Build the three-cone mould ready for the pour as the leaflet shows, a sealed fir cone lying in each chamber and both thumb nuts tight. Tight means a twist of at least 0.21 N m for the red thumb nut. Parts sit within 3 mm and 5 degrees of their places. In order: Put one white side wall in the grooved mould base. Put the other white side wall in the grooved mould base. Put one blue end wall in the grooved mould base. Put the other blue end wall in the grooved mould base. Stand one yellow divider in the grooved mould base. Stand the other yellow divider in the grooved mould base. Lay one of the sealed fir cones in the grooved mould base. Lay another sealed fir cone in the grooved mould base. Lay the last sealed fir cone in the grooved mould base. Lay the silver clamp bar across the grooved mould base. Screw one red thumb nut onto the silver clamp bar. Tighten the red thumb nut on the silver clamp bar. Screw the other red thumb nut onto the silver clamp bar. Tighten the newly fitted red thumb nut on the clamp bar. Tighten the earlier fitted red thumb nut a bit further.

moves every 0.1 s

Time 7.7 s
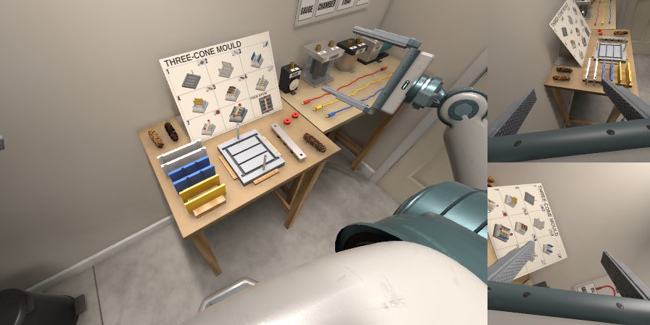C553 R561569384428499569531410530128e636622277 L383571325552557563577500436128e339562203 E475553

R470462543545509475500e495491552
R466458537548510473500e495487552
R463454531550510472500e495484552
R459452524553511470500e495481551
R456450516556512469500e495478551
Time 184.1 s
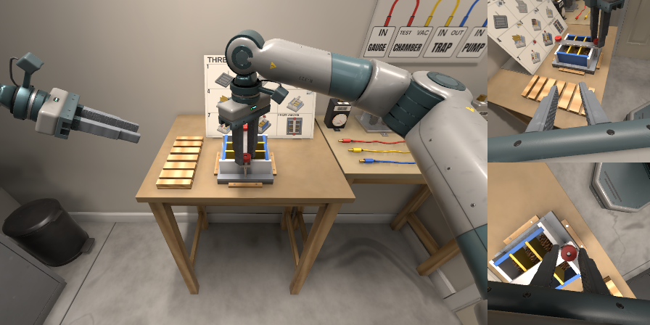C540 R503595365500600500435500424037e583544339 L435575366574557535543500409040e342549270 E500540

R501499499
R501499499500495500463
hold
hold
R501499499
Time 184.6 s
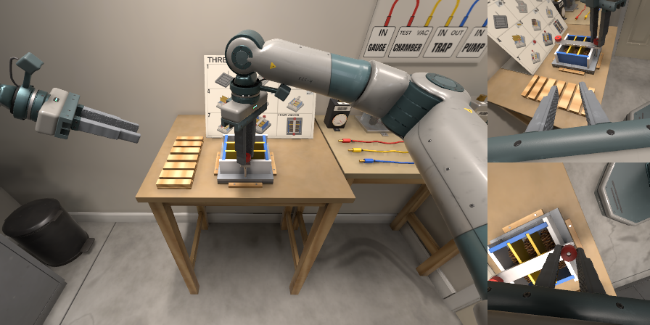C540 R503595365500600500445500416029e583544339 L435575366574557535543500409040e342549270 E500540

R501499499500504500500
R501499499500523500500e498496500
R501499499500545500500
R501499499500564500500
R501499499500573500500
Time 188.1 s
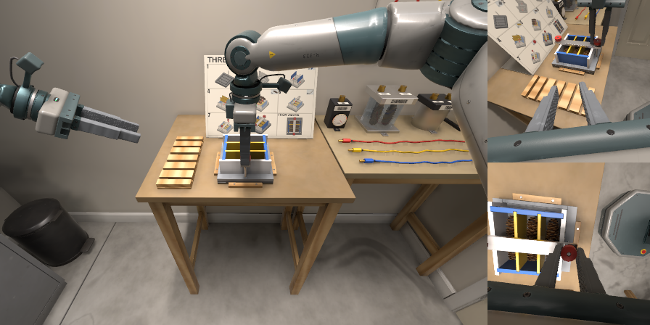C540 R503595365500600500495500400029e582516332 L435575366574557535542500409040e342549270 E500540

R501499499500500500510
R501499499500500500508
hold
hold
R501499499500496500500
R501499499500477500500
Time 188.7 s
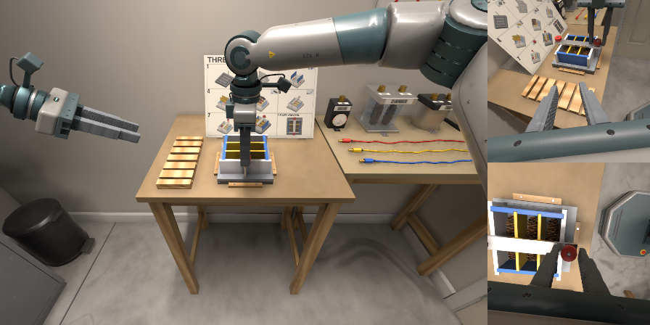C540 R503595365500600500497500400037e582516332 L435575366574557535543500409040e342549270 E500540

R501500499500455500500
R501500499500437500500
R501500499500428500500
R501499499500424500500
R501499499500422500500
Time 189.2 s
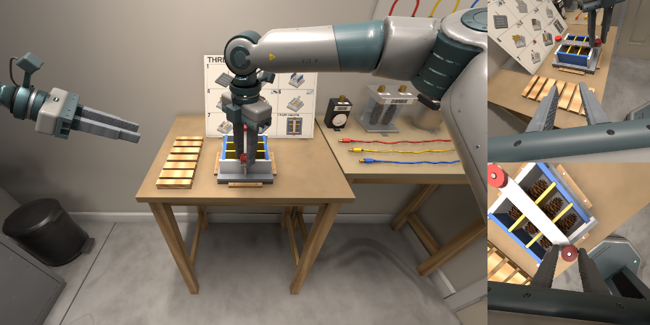C540 R503595365500600500571500430037e583522334 L435575366574557535543500409040e342549270 E500540

R501499499500422500500
R501499499500422501500
R501499499500422501500e500515505
R501500499500422501500
R501499499500422500500
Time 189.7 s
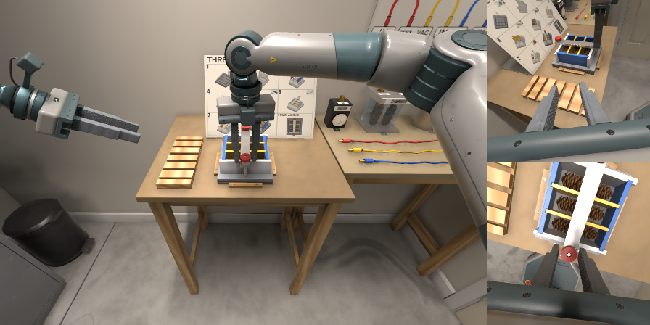C540 R503595365500600500597500524037e584528336 L435575366574557535543500409040e342549270 E500540

R501499499500422500500
R501499499500422500500
R501499499500421501500
R501500499500421500500
R501499499500422501500
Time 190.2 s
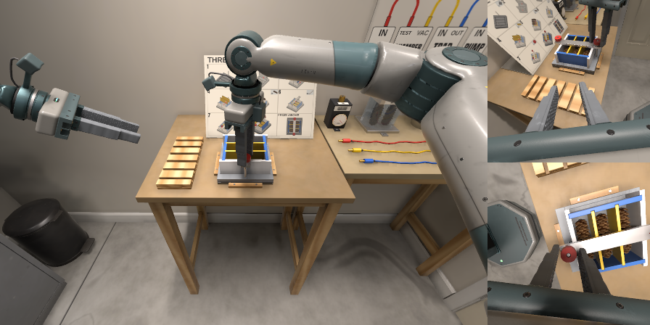C540 R503595365500600500529500596037e584534337 L435575366574557535543500409040e342549270 E500540

R501500499500422500500e497511503
R501499499500422500500
R501499499500422500500
R501499499500422500500
R501500499500422500500
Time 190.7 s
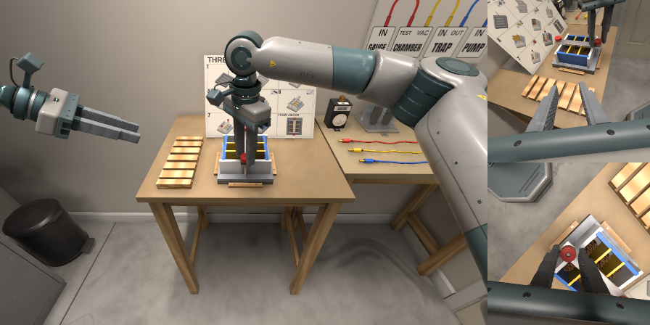C540 R503595365500600500434500575037e584538338 L435575366574557535543500409040e342549270 E500540

R501500499500422500500
R501499499500422500500
R501499499500421500500
R501499499500421500500e497508502
R501499499500422500500
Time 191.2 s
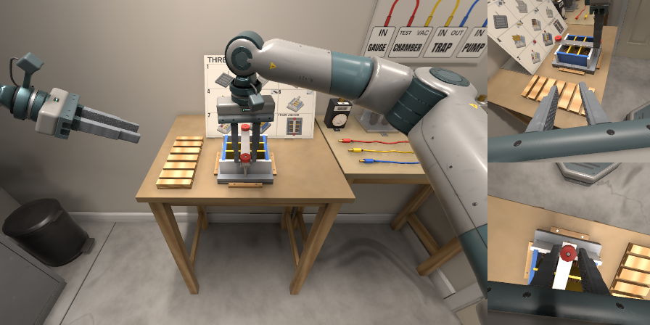C540 R503596365500600500402500481037e583542339 L435575366574557535543500409040e342549270 E500540

R501499499500422500500
R501499499500426500500
R501499499500444500500
hold
hold
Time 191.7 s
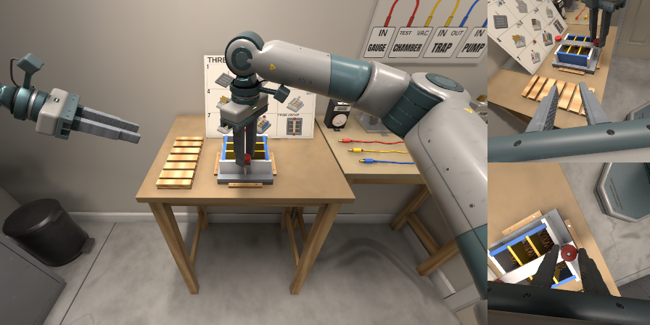C540 R503596365500600500443500418037e583544339 L435575366574557535543500409040e342549270 E500540

R501499499500495500463
hold
hold
hold
hold
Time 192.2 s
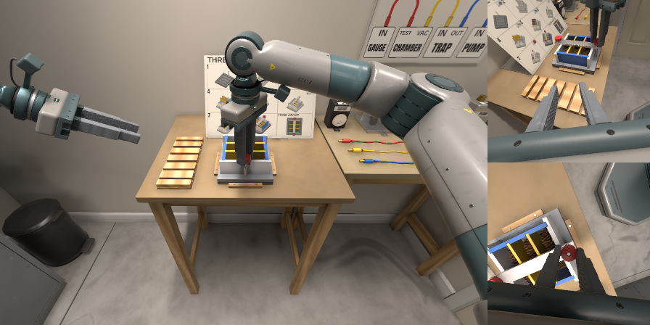C540 R503596365500600500445500417029e583545339 L435575366574557535543500409040e342549270 E500540

hold
R501499499500504500500
R501499499500523500500
R501499499500545500500
R501499499500563500500e499491499
R501499499500573500500
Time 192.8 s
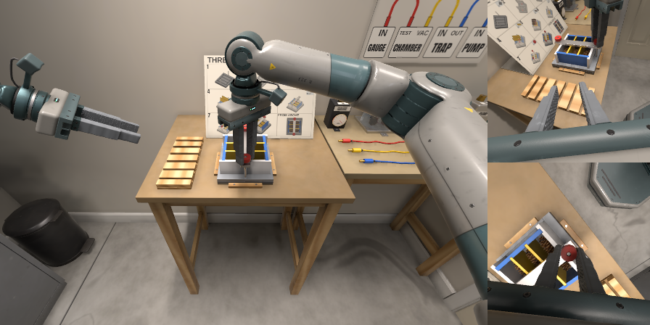C540 R503596365500600500420500441028e583544339 L435575366574557535543500409040e342549270 E500540

R501499498500576500500
R501499498500578500500
R501499498500578500500
R500499498500578499500
R500499498500578499500
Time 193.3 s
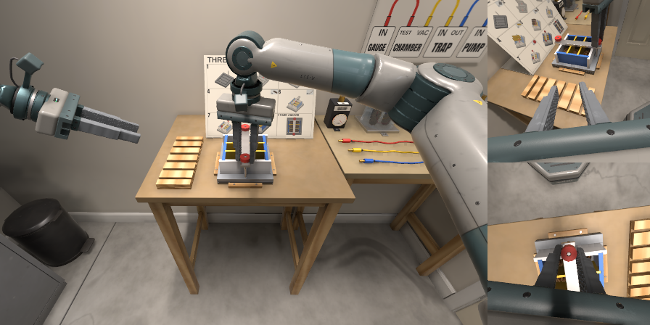C540 R503596365500600500407500536028e584540338 L435575366574557535542500409040e342549270 E500540

R500499498500578499500
R500499498500578500500
R500499498500578500500
R499499499500579500500e498489498
R499499499500579500500
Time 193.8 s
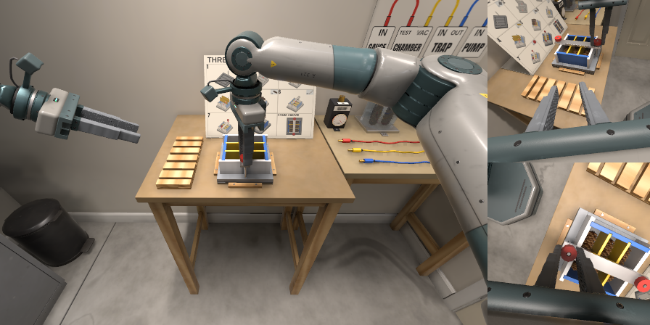C540 R504596365500600500483500598028e584537338 L435575366574557535543500409040e341549270 E500540

R499499499500579500500
R499499499500578500500
R499499499501578500500
R499499500501578500500
R499499500501578500500e497486497
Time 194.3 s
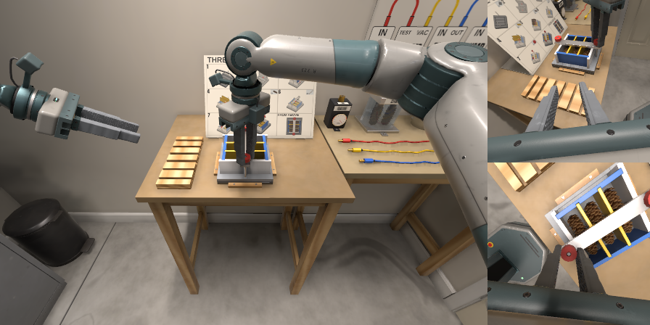C540 R503596365500600500575500566028e584532337 L435575366574557535543500409040e341549270 E500540

R500499500501578500500
R500499500501579500500
R500499500501579499500
R500499500501579499500
R500499500500578499500
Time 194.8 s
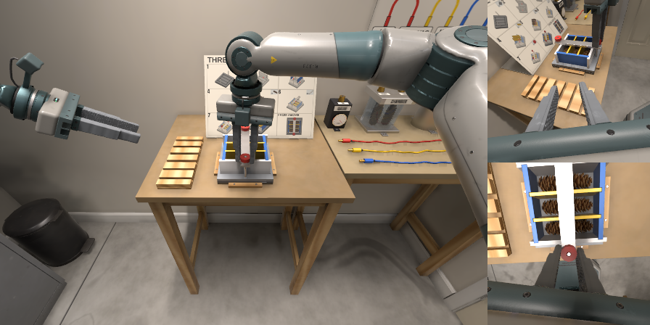C540 R503596365499600500595500469028e584526335 L435575366574557535543500409040e341549270 E500540

R500499500500578499500e494482495
R501499500500578499500
R501499500500578499500
R501499500500575499500
R501499500500556500500
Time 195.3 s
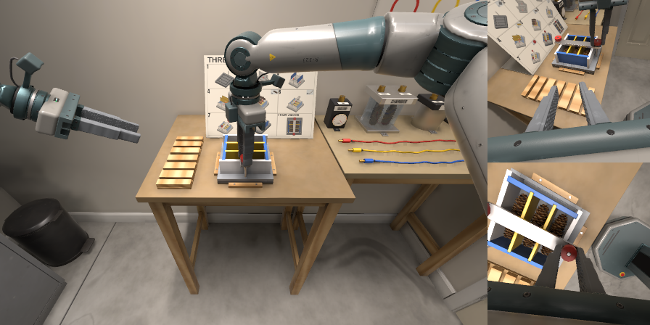C540 R503596365500600500524500403028e582519333 L435575366574557535543500409040e342549270 E500540

R501499499500534500500
hold
R501499499
hold
hold
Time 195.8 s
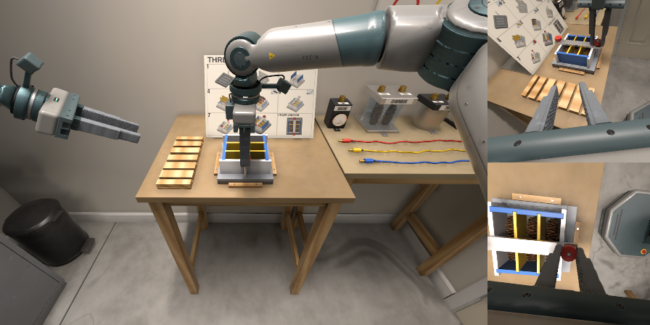C540 R503596365500600500495500400028e582517332 L435575366574557535542500409040e342549270 E500540

R501499499500500500510
R501499499500500500509
hold
hold
R501500499500496500500
R501500499500477500500
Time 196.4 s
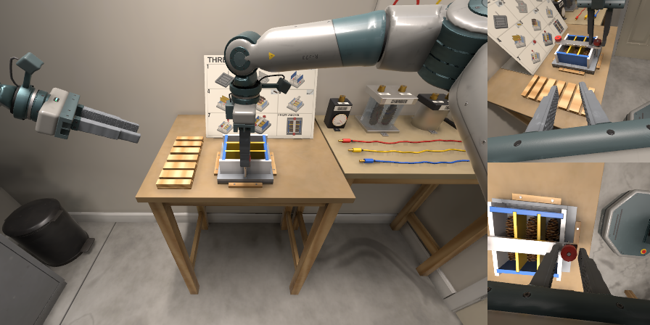C540 R503596365500600500495500400037e582517332 L435575366574557535542500409040e342549270 E500540

R501499499500455500500
R501499499500436500500
R501499499500427500500
R501499499500424500500
R501499499500422501500
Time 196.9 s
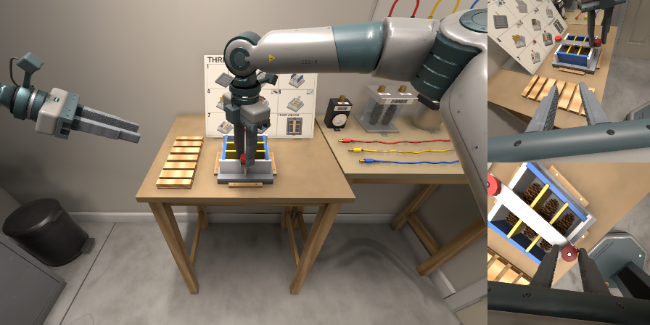C540 R503596365500600500564500423037e583523334 L435575366574557535543500409040e342549270 E500540

R501499499500422501500e502516505
R502499499500422501500
R501499499500422500500
R501499499500422500500
R501499499500422500500
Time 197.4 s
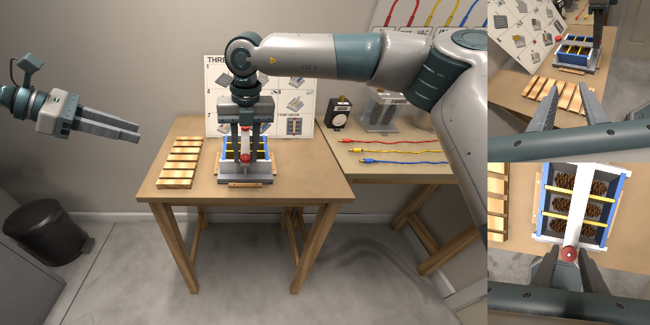C540 R503596365500600500599500514037e584529336 L435575366574557535543500409040e342549270 E500540

R501500499500421500500
R501500499500421500500
R501499499500421501500
R501499499500422501500
R501499499500422501500e498511503
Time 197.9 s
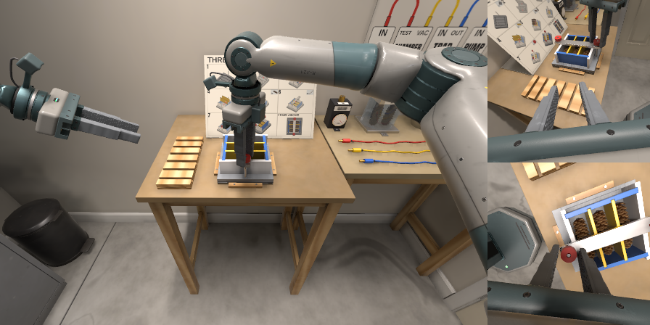C540 R503596365500600500538500592037e584535337 L435575366574557535543500409040e342549270 E500540

R501500499500422500500
R501499499500422500500
R501499499500422500500
R501499499500422500500
R501500499500421500500
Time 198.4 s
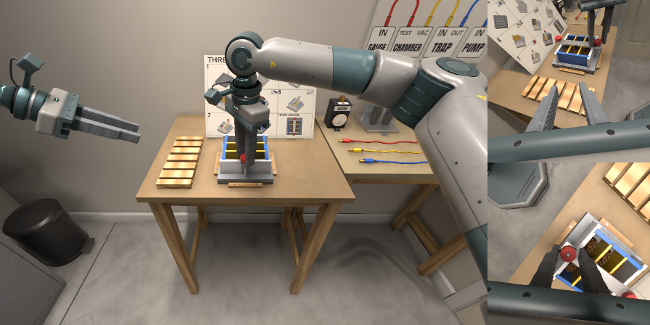C540 R503596365500600500441500581037e584538338 L435575366574557535543500409040e342549270 E500540

R501499499500421500500
R501499499500421500500
R501499499500422500500e496507502
R501499499500422500500
R501499499500422500500
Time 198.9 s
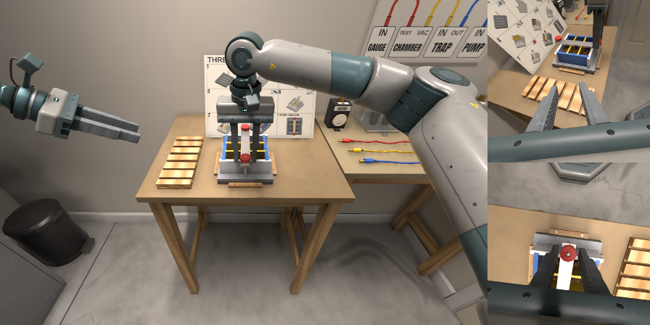C540 R503596365500600500400500491037e583542339 L435575366574557535543500409040e342549270 E500540

R501499499500422500500
R501499499500425500500
R501499499500444500500
hold
hold
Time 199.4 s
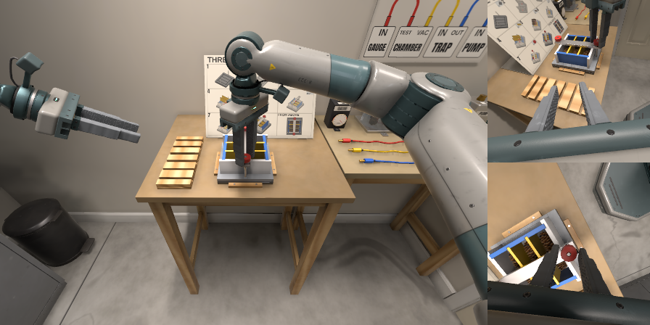C540 R503596365500600500442500419037e583544339 L435575366574557535543500409040e342549270 E500540

R501499499500495500463
hold
hold
hold
R501499499500504500500
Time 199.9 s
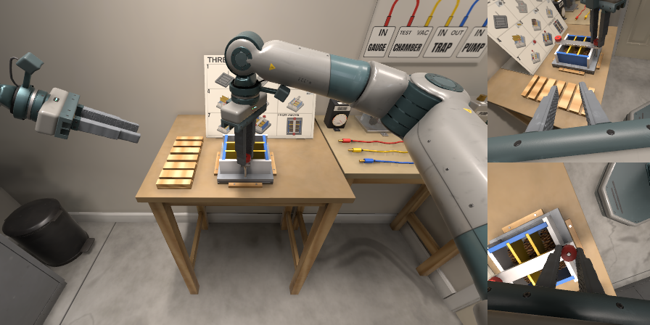C540 R503596365500600500445500416027e583544339 L435575366574557535543500409040e342549270 E500540

R501499499500523500500
R501499499500545500500
R501499499500563500500
R501500499500573500500e500492499
R501500499500576500500
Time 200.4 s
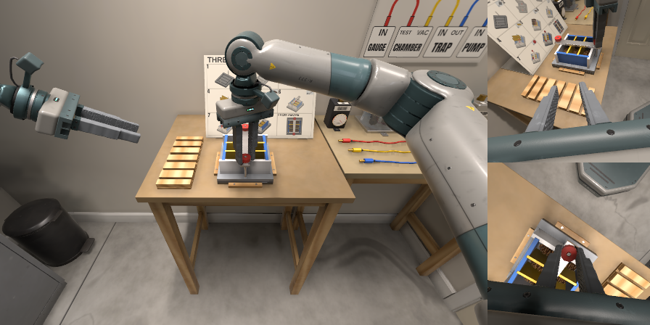C540 R503596365500600500406500466027e583543339 L435575366574557535542500409040e342549270 E500540

R501500498501578500500
R501500498501578500500
R500500498500578500500
R500500498500578500500
R500500498500578500500
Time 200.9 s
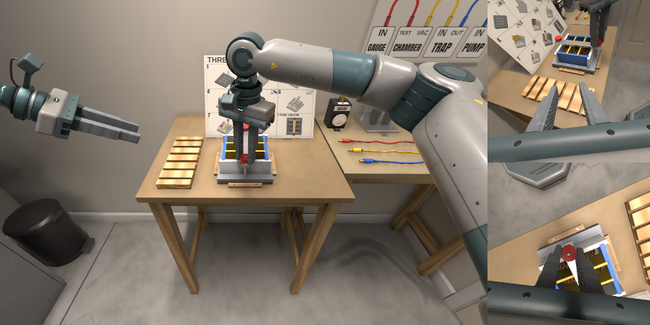C540 R503596365499600500422499562027e584540339 L435575366574557535542500409040e341549270 E500540

R500500499500578499500e496490499
R500500499500579499500
R500500499500579500500
R500500499500579500500
R500500499500578500500
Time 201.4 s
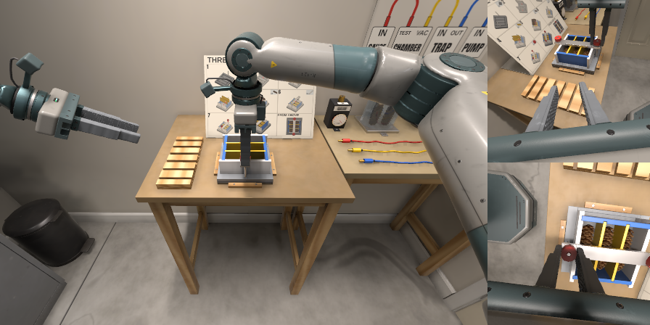C540 R504596365500600500513500599027e584536338 L435575366574557535543500409040e341549270 E500540

R499500499500578500500e497488498
R499500499500578500500
R499500500500578500500
R500500500500578500500
R500500500500578500500
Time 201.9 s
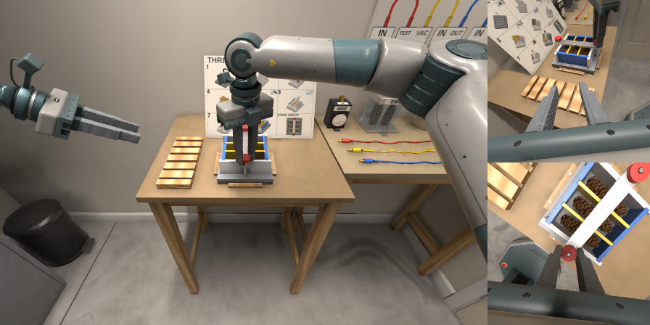C540 R503596365500600500591500541027e584531337 L435575366574557535543500409040e341549270 E500540

R500500500500579500500e498485496
R500500500500579500500
R500500500500579500500
R500500500500578500500 L501499499
R500500500500578500500
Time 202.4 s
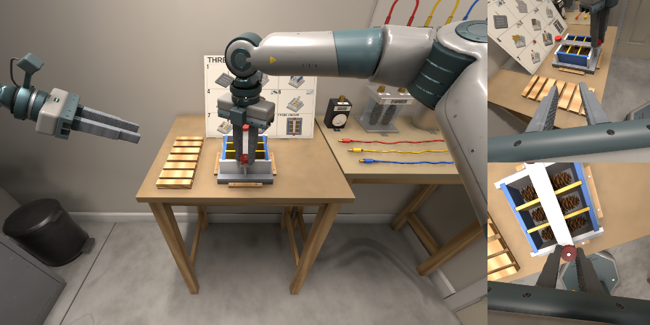C540 R503596365500600500582500443027e583525335 L435575366574557535543500409040e342549270 E500540

R501500500500578500500
R501500500500579500500
R501500500500575499500
R501500500500556499500
hold
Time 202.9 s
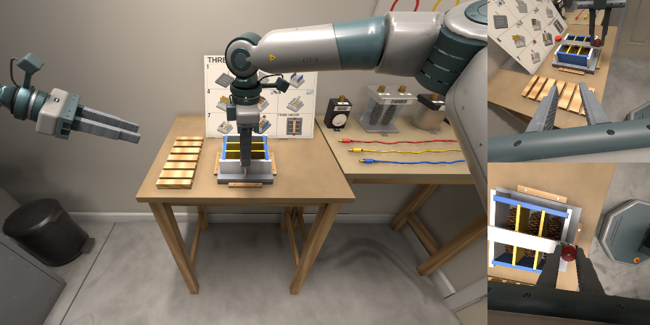C540 R503596365499600500503500400027e582520333 L435575366574557535543500409040e342549270 E500540

R501500499500515499500
hold
hold
hold
hold
R501500499500499500510
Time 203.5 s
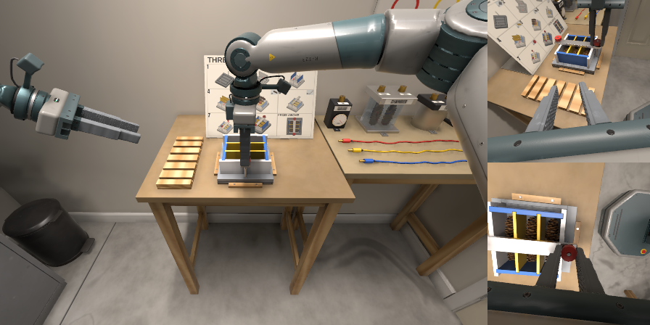C540 R503596365500600500495500400027e582519333 L435575366574557535543500409040e342549270 E500540

hold
hold
hold
R501498499500496500500
R501498499500477500500
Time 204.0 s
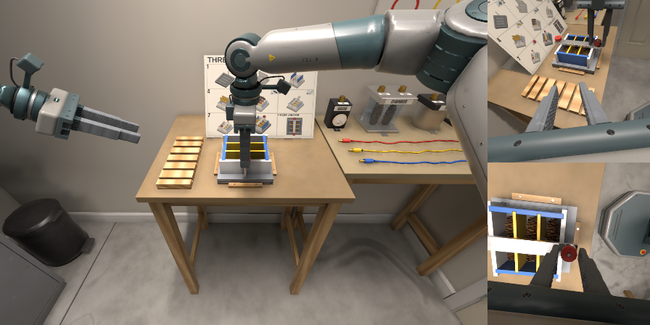C540 R503596365500600500496500400037e582519333 L435575366574557535543500409040e342549270 E500540

R501499499500455500500
R501499499500437500500
R501500499500427500500
R501499499500424501500e501516505
R501499499500422500500
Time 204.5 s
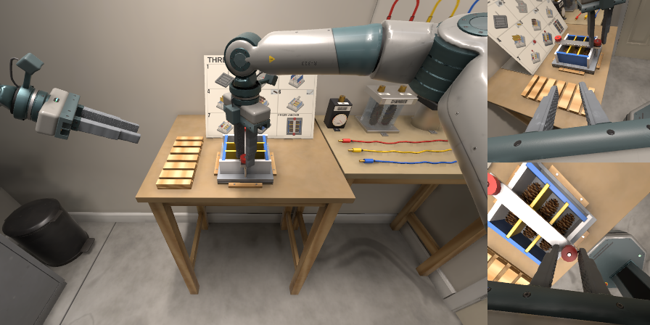C540 R503596365500600500564500423037e583524335 L435575366574557535543500409040e342549270 E500540

R501499499500422501500
R501499499500421501500
R501500499500422501500
R502500499501422500500
R501499499501422500500
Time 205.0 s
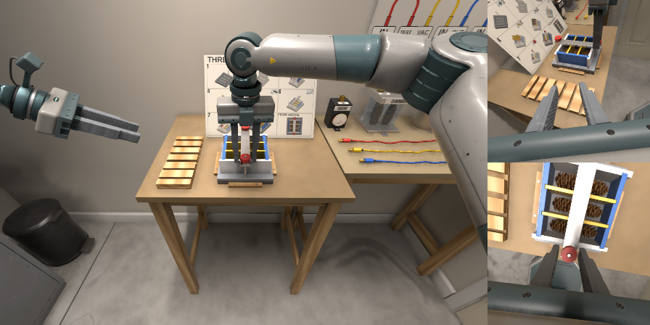C540 R503596365500600500599500515037e584529336 L435575366574557535543500409040e342549270 E500540

R501499499500421500500
R501499499500421500500
R501500499500422500500e499511503
R501499499500422501500
R501499499500422500500
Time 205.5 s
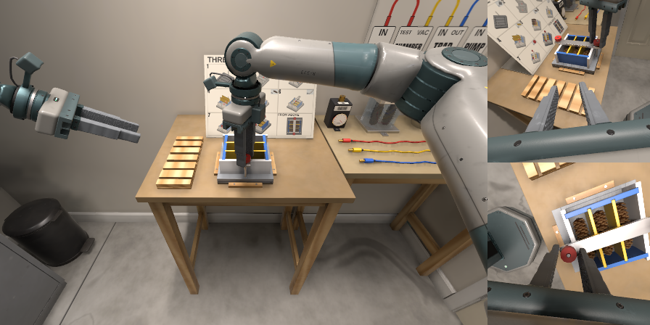C540 R503596365500600500538500592037e584534337 L435575366574557535543500409040e342549270 E500540

R501499499499421500500
R501499499500421500500
R501499499500422500500
R501499499500422500500
R501500499500422500500
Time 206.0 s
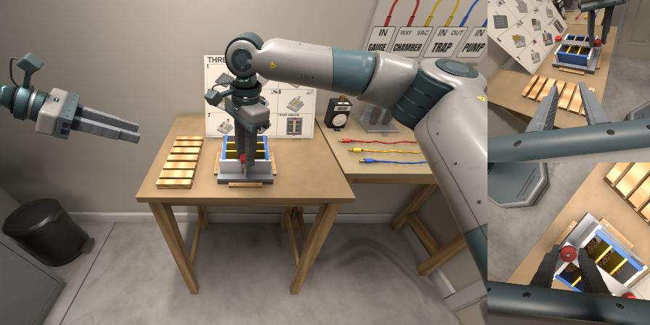C540 R503596365500600500440500580037e584539338 L435575366574557535543500409040e342549270 E500540

R501499499500422500500
R501500499500421500500
R501499499500421500500e496507502
R501499499500421500500
R501499499500422500500
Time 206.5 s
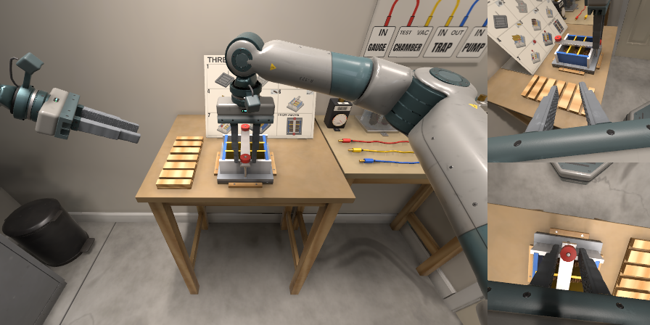C540 R503596365500600500401500490037e584542339 L435575366574557535543500409040e342549270 E500540

R501499499500422500500
R501499499500426500500
R501499499500444500500
hold
hold
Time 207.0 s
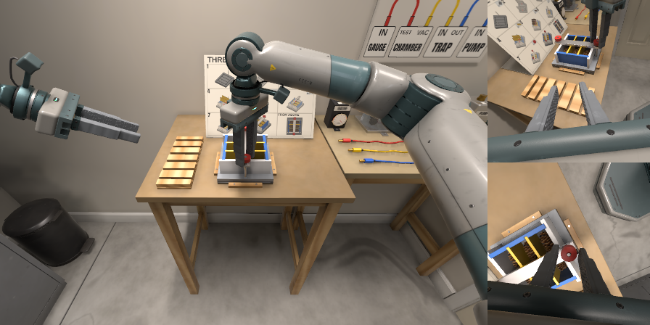C540 R503596365500600500442500418037e583545339 L435575366574557535543500409040e342549270 E500540

R501499499500495500463
hold
hold
hold
R501499499500504500500
R501499499500522500500
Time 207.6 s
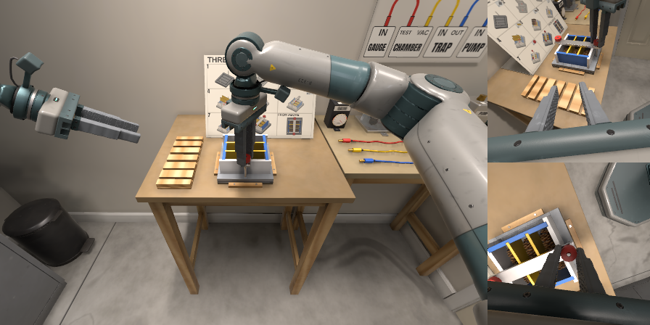C540 R503596365500600500446500416029e583545339 L435575366574557535543500409040e342549270 E500540

R501499499500544500500
R501499499500562500500
R501499499500571500500e500492499
R501499499500574500500
R501499499500576500500
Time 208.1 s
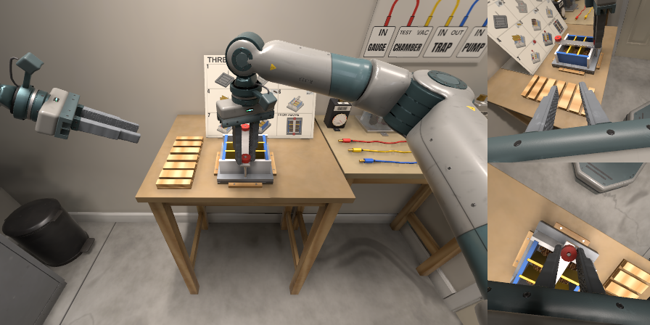C540 R503596365500600500404500473029e584543339 L435575366574557535542500409040e342549270 E500540

R501499499500576500500
R500499498500576499500
R500499498500576499500
R500499499500576499500
R500499499500576500500e497490499
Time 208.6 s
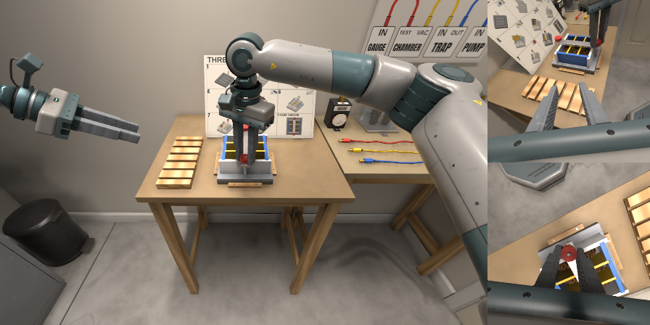C540 R503596365500600500425500566029e584540339 L435575366574557535542500409040e341549270 E500540

R500499499500576500500
R500499499500577500500
R500499499500577500500
R500499499500577500500
R500499499500576500500
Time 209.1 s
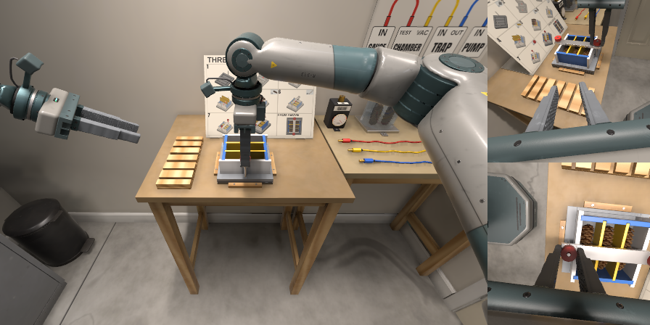C540 R503596365500600500515500599029e584536338 L435575366574557535543500409040e341549270 E500540

R500499499500576500500e497487498
R500499499500576500500
R500499500500576500500
R500499500500576500500
R500499500500577500500
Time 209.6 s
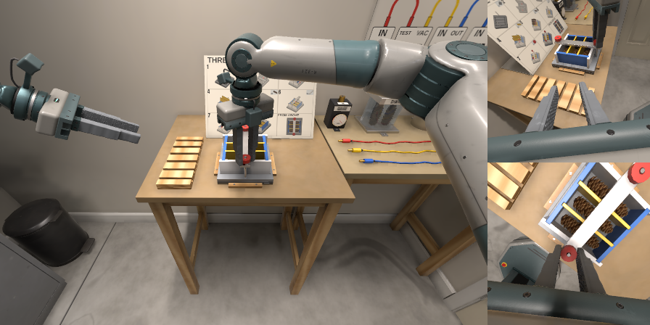C540 R503596365500600500591500542029e584531337 L435575366574557535543500409040e342549270 E500540

R500499499500577500500
R500499498500577500500
R500499498500577500500e495484496
R500499498500577500500
R500499498500574499500
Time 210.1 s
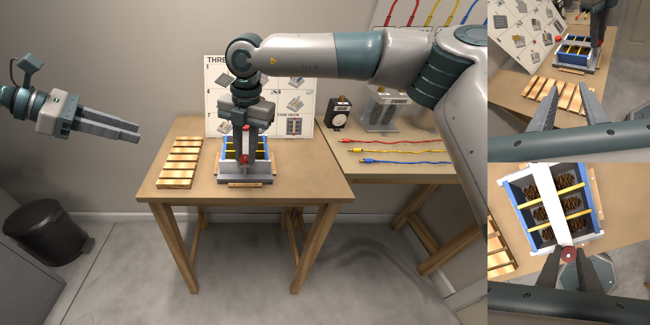C540 R503596365500600500585500447029e583526335 L435575366574557535542500409040e341549270 E500540

R500499499500556499500
R501498499500535500500
R501498500
hold
hold
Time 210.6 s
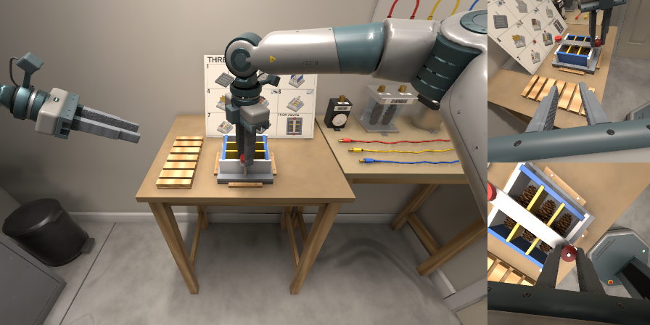C540 R503596365500600500550500413028e583523334 L435575366574557535543500409040e342549270 E500540

hold
R501499499500514500500
R501499499500526500500
R501499499500527500500
R500499499
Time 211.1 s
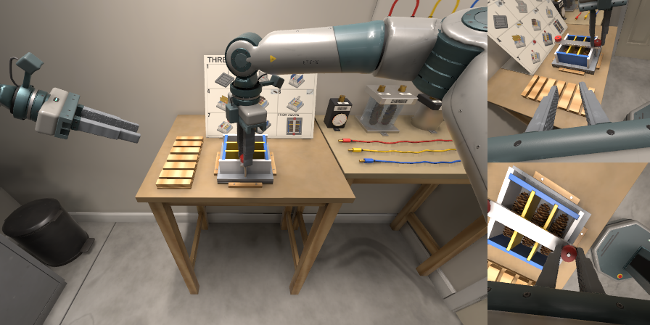C540 R503596365500600500534500406028e583522334 L435575366574557535542500409040e342549270 E500540

hold
hold
hold
hold
R501499499500503500512
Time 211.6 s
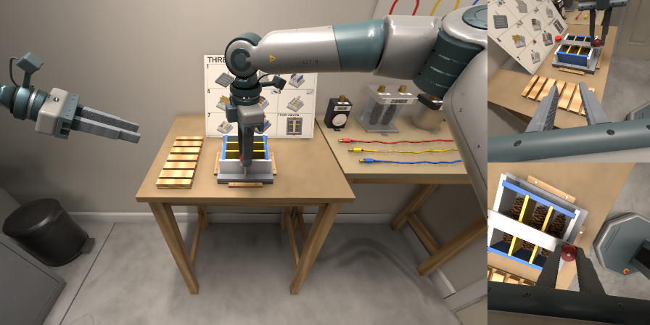C540 R503596365500600500527500404028e583521334 L435575366574557535543500409040e342549270 E500540

hold
hold
R501499499
hold
hold
R501486499500499500500
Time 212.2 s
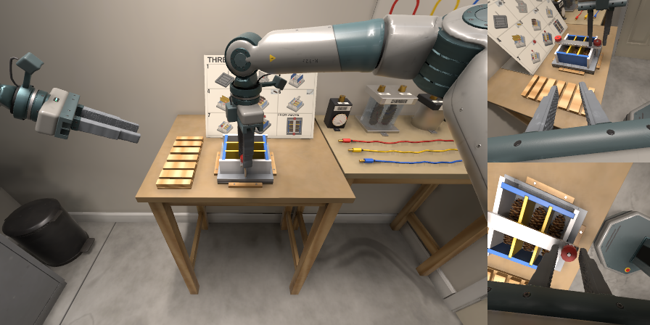C540 R503596365500600500525500403040e583521334 L435575366574557535542500409040e342549270 E500540

R501475501500494500500
R501470506500477500500
R501475511500457500500
R501485516500441500500
R501492519500432500500
